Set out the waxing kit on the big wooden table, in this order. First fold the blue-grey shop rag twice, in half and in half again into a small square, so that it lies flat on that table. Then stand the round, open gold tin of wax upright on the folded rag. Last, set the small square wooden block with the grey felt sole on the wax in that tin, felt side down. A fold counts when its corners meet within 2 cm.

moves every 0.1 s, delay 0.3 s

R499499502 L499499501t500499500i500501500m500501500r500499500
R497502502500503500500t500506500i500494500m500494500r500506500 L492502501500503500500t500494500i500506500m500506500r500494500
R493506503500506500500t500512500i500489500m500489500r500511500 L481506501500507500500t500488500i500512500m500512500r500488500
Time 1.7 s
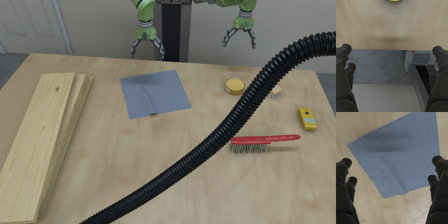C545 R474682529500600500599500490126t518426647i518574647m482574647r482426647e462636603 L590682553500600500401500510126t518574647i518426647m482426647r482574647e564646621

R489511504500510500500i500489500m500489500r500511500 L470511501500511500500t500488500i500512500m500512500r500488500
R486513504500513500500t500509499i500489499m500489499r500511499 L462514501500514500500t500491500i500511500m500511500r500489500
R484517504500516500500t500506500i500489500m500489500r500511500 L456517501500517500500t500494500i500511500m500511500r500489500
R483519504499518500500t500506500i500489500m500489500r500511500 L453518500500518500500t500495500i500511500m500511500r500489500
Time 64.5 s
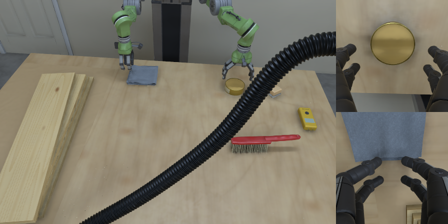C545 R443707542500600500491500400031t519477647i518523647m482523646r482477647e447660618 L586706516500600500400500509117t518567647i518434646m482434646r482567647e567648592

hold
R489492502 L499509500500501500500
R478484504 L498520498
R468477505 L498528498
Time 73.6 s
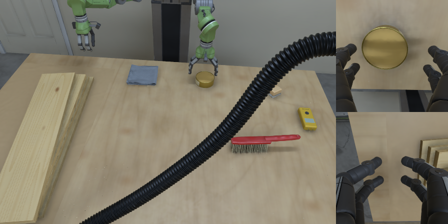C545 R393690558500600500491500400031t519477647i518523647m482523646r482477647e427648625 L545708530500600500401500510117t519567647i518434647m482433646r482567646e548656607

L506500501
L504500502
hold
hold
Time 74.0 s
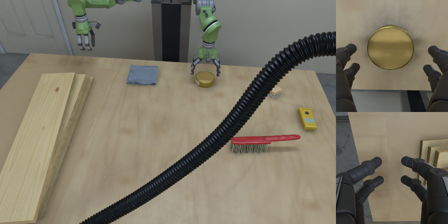C545 R393690558500600500491500400031t519477647i518523647m482523646r482477647e427648625 L548709530500600500401500510117t519567647i518434647m482433646r482567646e549657607

hold
L500508501
L500517500
L500523500
L500523500
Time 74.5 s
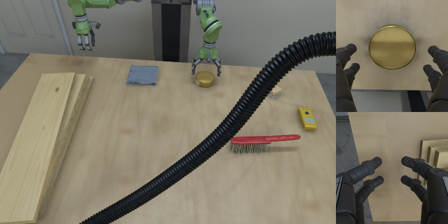C545 R393690558500600500491500400031t519477647i518523647m482523646r482477647e427648625 L548710530500600500401500510117t519567647i518434647m482433646r482567646e549657607

L500521502
L500516502
L500509501
Re500499498 L500502501e500506499
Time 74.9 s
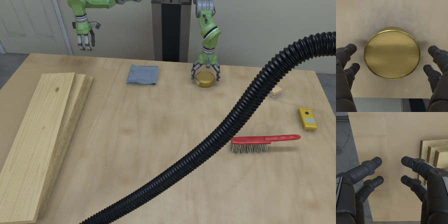C545 R393690558500600500491500400031t519477647i518523647m482523646r482477647e427648625 L548719530500600501401500510117t519567647i518434647m482433646r482567646e549662607

hold
hold
hold
hold
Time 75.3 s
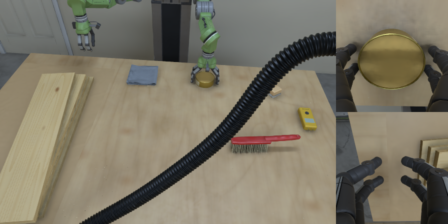C545 R393690558500600500491500400031t519477647i518523647m482523646r482477647e427648625 L548723530500600500401500510117t519567647i518434647m482433646r482567646e549664607

L501499501
hold
L501500500
hold
L501499501
hold
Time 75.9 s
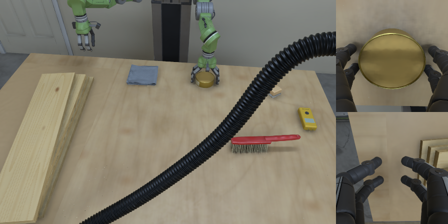C545 R393690558500600500491500400031t519477647i518523647m482523646r482477647e427648625 L548723530500600500401500510117t519567647i518434647m482433646r482567646e549664607

Lt500494500i500504499m500506500r500494500
hold
Lr500494500
Lt500498500i500505500m500505500r500495500
Lt500499500i500506500m500506500r500494500
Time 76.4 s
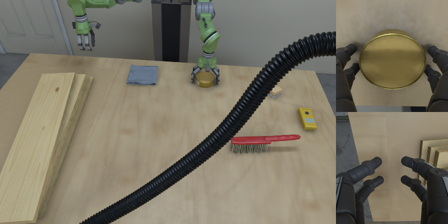C545 R393690558500600500491500400031t519477647i518523647m482523646r482477647e427648625 L548722530500600500401500510109t519562647i518437647m482438646r482562646e549664607

Lt500498500i500506500r500494500
Lt500497500i500506500m500506500r500494500
Lt500497500i500506500m500506500r500494500
Lt500497500i500506500m500506500r500499500
Lt500496499i500506500m500501500
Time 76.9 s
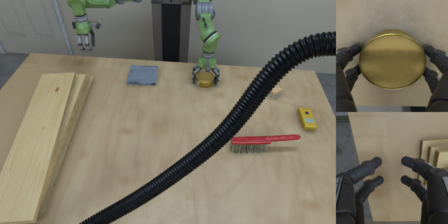C545 R393690558500600500491500400031t519477647i518523647m482523646r482477647e427648625 L548722530500600500401500510100t519559647i518444646m482444646r482556646e549664607

Lt500496500i500501501
Lt500496500
Li500507501m500508501r500492501
Lt500488501i500523499m500522500r500478501
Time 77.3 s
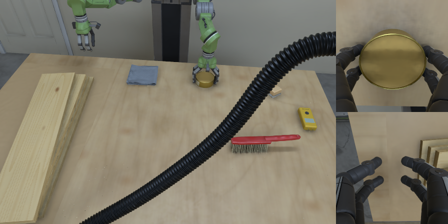C545 R393690558500600500491500400031t519477647i518523647m482523646r482477647e427648625 L548723530500600500401500510091t519555646i518448646m482447646r482556646e549664607

Lt500479499i500535495m500535496r500466497
Lt500476499i500537494m500537495r500462496
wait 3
L499488502
L496476502
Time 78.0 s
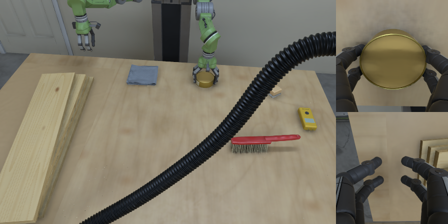C545 R393690558500600500491500400031t519477647i518523647m482523646r482477647e427648625 L548722530500600500401500510086t519552647i518451647m482450647r482554646e549664607

L486467503499500500500
L474467505
L461476507
L452487508
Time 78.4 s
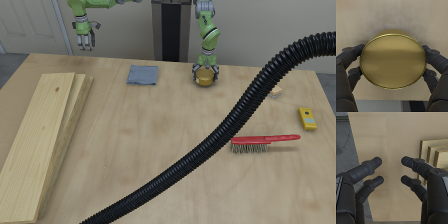C545 R393690558500600500491500400031t519477647i518523647m482523646r482477647e427648625 L544713530500600499401500510086t519552647i518451647m482450647r482554646e548660608

L448495509
L448497508
L448498508
L449498509
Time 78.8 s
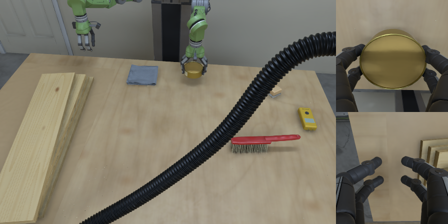C545 R393690558500600500491500400031t519477647i518523647m482523646r482477647e427648625 L524708533500600500401500510086t519552647i518451647m482450647r482554646e540656609

L449497509
L449497509
L448497509
L448498509
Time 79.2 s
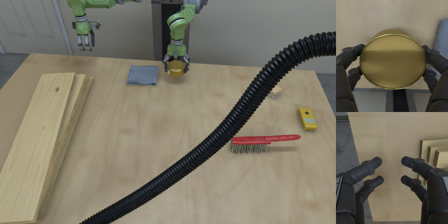C545 R393690558500600500491500400031t519477647i518523647m482523646r482477647e427648625 L501708536500600500401501510086t519552647i518451647m482450647r482554646e530653609

L449498508
L450498508
L454500508
L462504507
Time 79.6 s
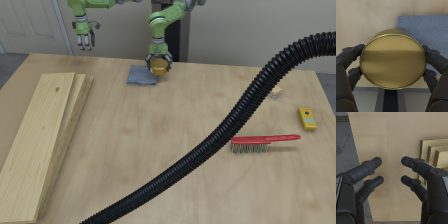C545 R393690558500600500491500400031t519477647i518523647m482523646r482477647e427648625 L482708539501600500401501510086t519552647i518451647m482450647r482554646e519649607

L475510505
L488513503
L497509502
hold
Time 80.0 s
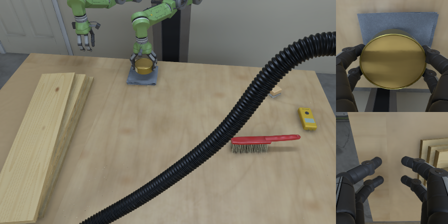C545 R392690558500600500491500400031t519477647i518523647m482523646r482477647e427648625 L464711542501600500401501510086t519552647i518451647m482450647r482554646e509646605

hold
hold
hold
hold
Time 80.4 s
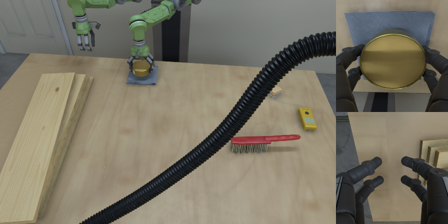C545 R393690558500600500491500400031t519477647i518523647m482523646r482477647e427648625 L463713542500600500401500510086t519552647i518451647m482450647r482554646e509647605

L502508501
L503517501
L503520502
L502515501500500501500
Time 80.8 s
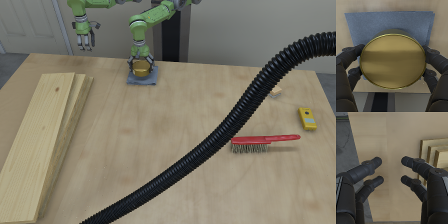C545 R393690558500600500491500400031t519477647i518523647m482523646r482477647e427648625 L463715542500600500401500510086t519552647i518451647m482450647r482554646e509648605

L502507501
L502501501
hold
hold
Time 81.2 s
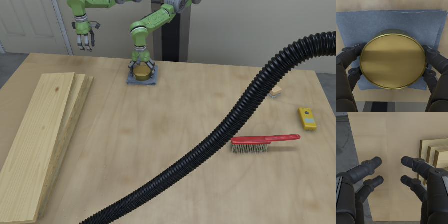C545 R393690558500600500491500400031t519477647i518523647m482523646r482477647e427648625 L464722542499600500401499510086t519552647i518451647m482450647r482554646e509651605

L501498501
hold
hold
hold
hold
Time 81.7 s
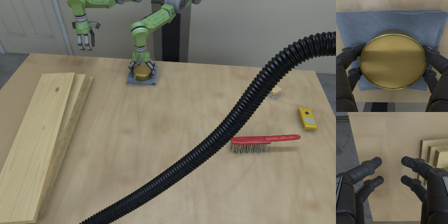C545 R393690558500600500491500400031t519477647i518523647m482523646r482477647e427648625 L464721542500600500401499510086t519552647i518451647m482450647r482554646e509651605

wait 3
Lt499479499i501534495m501534496r501464497
Lt500489500i500517499m500517500r500482500
Lt500501500i500500501m500500501r500500501
Li500499500m500499500r500501500
Lt500502500i500499500m500499500r500502500
Lt500502500i500499500m500499500r500502500
Lt500503500i500497500m500497500r500503500
Lt500508500i500489500m500490500r500508500
Lm500491500r500506500
Lt499505500m500494500r500503500
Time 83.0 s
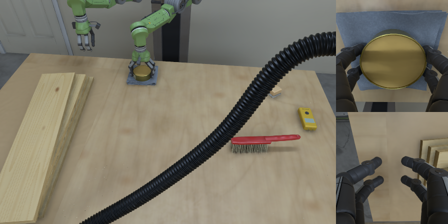C545 R393690558500600500491500400031t519477647i518523647m482523646r482477647e427648625 L464721542499600500401499510092t519555647i518448647m482447647r482557647e509651605

Lt499501500i500498500
hold
hold
L502493502e499500499
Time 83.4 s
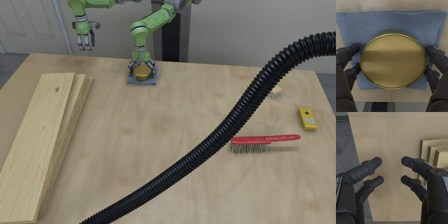C545 R393690558500600500491500400031t519477647i518523647m482523646r482477647e427648625 L464721542499600500401499510109t518563647i518438647m482438647r482563647e509651605

L502482502e500501500
Re499500498 L506470501e502501500
L513461499e505494500
L527466496499498499500e513495499
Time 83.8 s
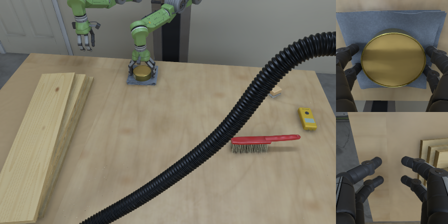C545 R393690558500600500491500400031t519477647i518523647m482523646r482477647e427648625 L464718542499600500401499510108t518562647i518438647m482438647r482562647e509651605

L543482493497495499500
L553495492496493499500
L556498491496493499500
L555499490497494498500
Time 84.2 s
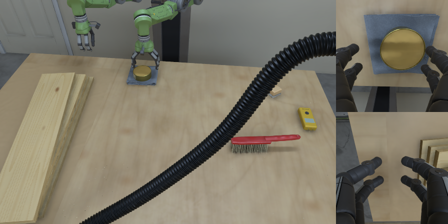C545 R393690558500600500491500400031t519477647i518523647m482523646r482477647e427647625 L474706540500600497400500507108t518562647i518438647m482438647r482562647e516651607

L555499490497494498500
L554499491496494498500
L555499491496494498500
L555499491497494499500
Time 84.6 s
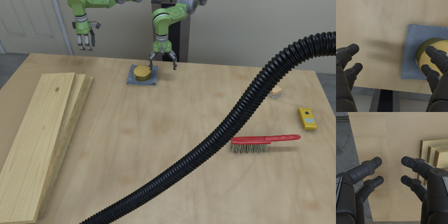C545 R393690558500600500491500400031t519477647i518523647m482523646r482477647e427647625 L501705534502600491400502496108t518562647i518438647m482438647r482562647e527656610

L554499491497494499500
L554499491496494499500
L554499491496494498500
L555498490496494498500
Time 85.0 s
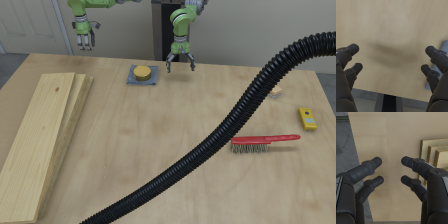C545 R393690558500600500491500400031t519477647i518523647m482523646r482477647e427647625 L521705531504599487401502488108t518562647i518438647m482438647r482562647e537659612

Re500499498 L554499490496494499500e519507497
Re500498499 L554499491496494499500e519508496
L554498491496494498500
L554498491496494498500
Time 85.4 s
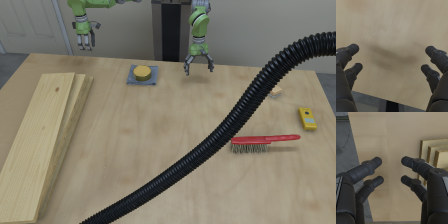C545 R393690558500600500491500400031t519477647i518523647m482523646r482477647e427647625 L544705526507598482402503479108t518562647i518438647m482438647r482562647e545661613

L553499491496494499500
L554499491496494499500
L554498491495494498500
L553498490495494498500
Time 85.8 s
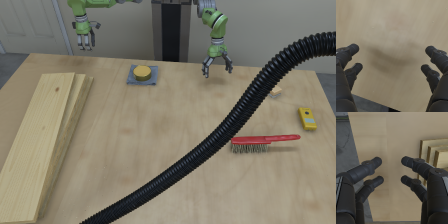C545 R393690558500600500491500400031t519477647i518523647m482523646r482477647e427647625 L567704521510597478404503471108t518562647i518438647m482438647r482562647e554662610

L553499490496494498500
L553499491496494499500
L554499491495494499500
L553498491495494498500
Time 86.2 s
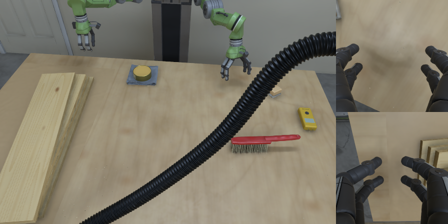C545 R393690558500600500491500400031t519477647i518523647m482523646r482477647e427647625 L590704517514595473407503462108t518562647i518438647m482438647r482562647e563661607

L553498491496494498500
L551498491496494499500
L548499491496495499500
L541499493496496498500
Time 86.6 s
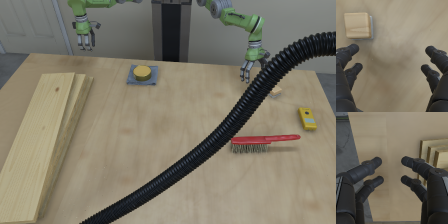C545 R393690558500600500491500400031t519477647i518523647m482523646r482477647e427647625 L614704512518594469411502454108t518562647i518438647m482438647r482562647e573657602

L533498495497496498500
L520498496497497499500
L508498499
hold
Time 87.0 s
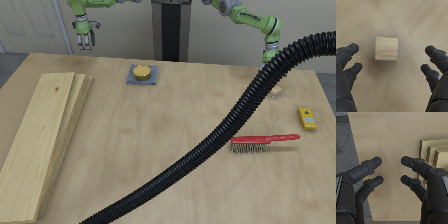C545 R393690558500600500491500400031t519477647i518523647m482523646r482477647e427647625 L634704509521592466415501447108t518562647i518438647m482438647r482562647e582651598

hold
hold
hold
hold
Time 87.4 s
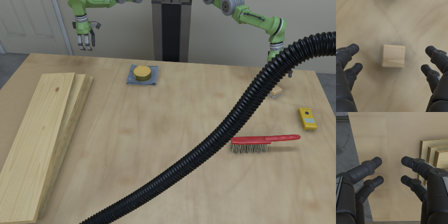C545 R393690558500600500491500400031t519477647i518523647m482523646r482477647e427647625 L634704508522591465415500447108t518562647i518438647m482438647r482562647e584651598

L498499501
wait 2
R501500501
R507501500500498500500t500494500i500506499m500506500r500494500
R515502498500495500500t500489500i500512499m500511500r500489500
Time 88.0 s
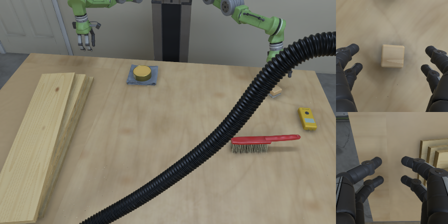C545 R393690558500600500491500400031t519477647i518523647m482523646r482477647e427647625 L634704508522591465415500447108t518562647i518438647m482438647r482562647e583651598

R521504497500493500500t500484500i500517500m500516500r500484500
R526505495500491500500t500482500i500519500m500518500r500482500
R530506494500490500500t500482500i500519500m500519500r500481500
R533507494500489500500t500482500i500519500m500520500r500480500e514501500
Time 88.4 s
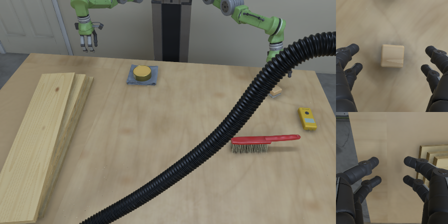C545 R399691557500600500497500400050t519467647i518533647m482532647r482468647e430648625 L634704508522591465415500447108t518562647i518438647m482438647r482562647e583651598

R534507494500488500500t500481500i500519500m500520500r500480500e514501500
R534507493500488499500t500485500i500517500m500517500r500483500 L499498501
R535508493500488499500r500489499
R535507493499489499500t500495499
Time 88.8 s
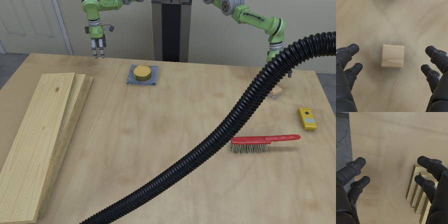C545 R414695553499600500516500401101t519441647i518558647m482558647r482442647e436649625 L634704508522591465415500447108t518562647i518438647m482438647r482562647e583650598

R535508493499489500500
R535507493500488500500
R535507493500488500500
R534507493500488499500
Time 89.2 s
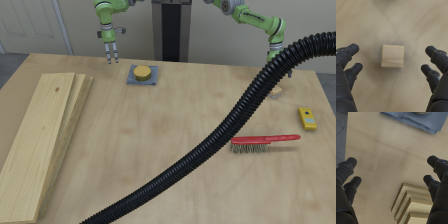C545 R428698550500600500530500405116t519434646i518566647m482566647r482434647e442652625 L634704508522591465415500447108t518562647i518438647m482438647r482562647e583650598

R534507493500488499500
R534507493500489499500
R533507493499489500500e513500493
R532506494499489500500
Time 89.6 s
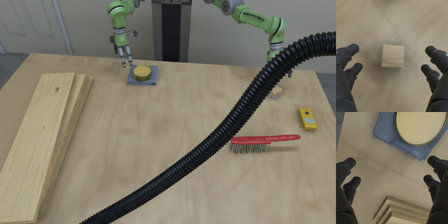C545 R443701546500600500547500412117t519433646i518566647m482566647r482434646e448653622 L634704508522591465415500447108t518562647i518438647m482438647r482562647e583650598

R529505495499490499500
R524505496500492499500
R518503497500494500500
R513502498500495500500
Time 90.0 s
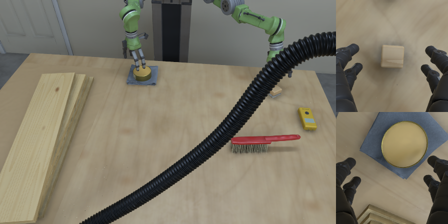C545 R458704543500600500561500421117t519433646i518566647m482566647r482434646e453654620 L634704508522591465415500447108t518562647i518438647m482438647r482562647e583650598

R507502500
hold
R499499501
hold
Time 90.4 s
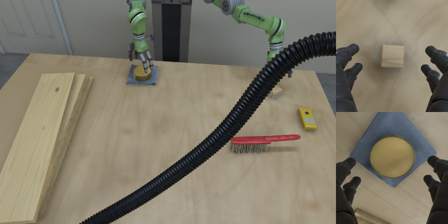C545 R464706542500600501566501425117t519433646i518566647m482566647r482434646e456654618 L634704508522591465415500447108t518562647i518438647m482438647r482562647e583650598

R499500501
R499508501
R499518501
R498525501499500499500
R498527501
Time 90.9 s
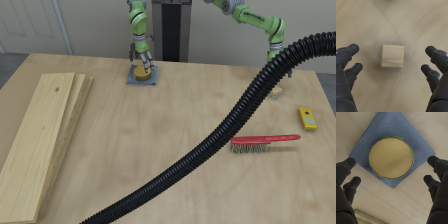C545 R464708542500600501566501424117t519433646i518566647m482566647r482434646e456655618 L634704508522591465415500447108t518562647i518438647m482438647r482562647e583650598

R499524501
R499518501
R499509501
hold
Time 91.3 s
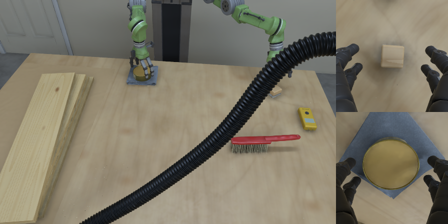C545 R463719541501600500566500425117t519433646i518566647m482566647r482434646e456661619 L634704508522591465415500447108t518562647i518438647m482438647r482562647e583650598

hold
hold
hold
R498499502
R498498502
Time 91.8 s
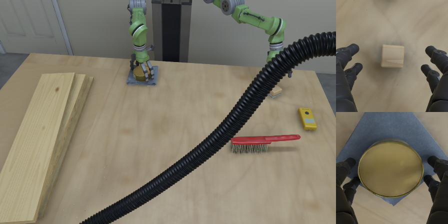C545 R463720541501600500566499424117t519433646i518566647m482566647r482434646e455662619 L634704508522591465415500447108t518562647i518438647m482438647r482562647e583650598

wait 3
Rt499507500i500496499m500496499r500505500
hold
Rm500496499r500505500
Ri500495500m500495500r500505500
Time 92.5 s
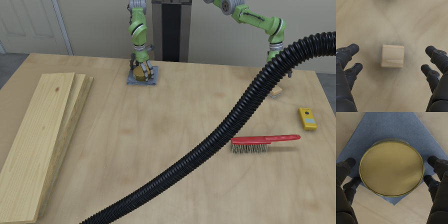C545 R463720542501600500566499424115t519435646i518565647m482565647r482435647e455662619 L634704508522591465415500447108t518562647i518438647m482438647r482562647e583650598

Ri500494500m500494500r500505500
Rt500501500i500494500m500494500r500505500
Rt500502500i500494500m500494500r500505500
Rt500503500i500494500m500494500r500505500
Rt500504500i500494500m500494500r500505500
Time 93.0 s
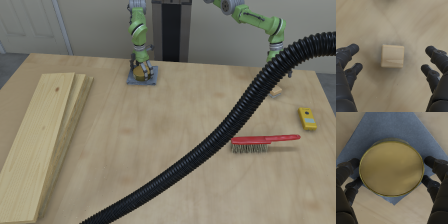C545 R463720542501600500566499424100t518441646i518557646m482557646r482443646e455662619 L634704508522591465415500447108t518562647i518438647m482438647r482562647e583650598

Rt500504500i500494500m500494500r500505500
Rt500504500i500499500m500494500r500501500
Rt500500501i500497501m500497501r500503501
Rt500509501i500485500m500485500r500515500
Rt500518500i500471498m500473498r500528498
